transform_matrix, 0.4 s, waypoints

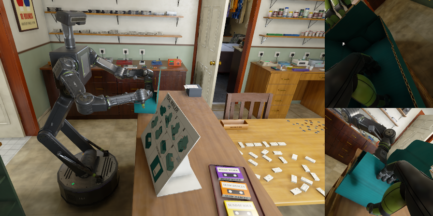R 505 -189 980, 9 46 -89, 15 87 47, 61, tips 15 8 125, 21 82 125, 4 86 125, -12 86 121, -28 88 109. L 523 -13 897, 1 0 -100, -2 100 0, 62, tips 15 -9 124, 21 -86 125, 4 -87 125, -13 -88 122, -27 -89 109. Base. Camera 504 -1401 1538, 9 89 -44, 100 -8 3
right matrix: -0.985 0.151 0.085 0.505 0.174 0.872 0.457 -0.189 -0.005 0.465 -0.885 0.980; gripper: 0.061; thumb: 0.015 0.008 0.125; index: 0.021 0.082 0.125; middle: 0.004 0.086 0.125; ring: -0.012 0.086 0.121; little: -0.028 0.088 0.109
left matrix: -1.000 -0.019 0.005 0.523 -0.019 1.000 -0.001 -0.013 -0.005 -0.001 -1.000 0.897; gripper: 0.062; thumb: 0.015 -0.009 0.124; index: 0.021 -0.086 0.125; middle: 0.004 -0.087 0.125; ring: -0.013 -0.088 0.122; little: -0.027 -0.089 0.109
base: 0.000 0.000 0.000

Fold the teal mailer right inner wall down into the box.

right matrix: -0.984 0.166 0.058 0.509 0.176 0.938 0.299 -0.158 -0.005 0.305 -0.952 0.956; gripper: 0.065; thumb: 0.015 0.009 0.125; index: 0.021 0.088 0.125; middle: 0.005 0.087 0.126; ring: -0.012 0.087 0.121
left matrix: -1.000 -0.016 -0.002 0.521 -0.016 1.000 0.010 -0.011 0.002 0.010 -1.000 0.885; gripper: 0.065; thumb: 0.015 -0.007 0.125; index: 0.021 -0.087 0.125; little: -0.027 -0.090 0.109
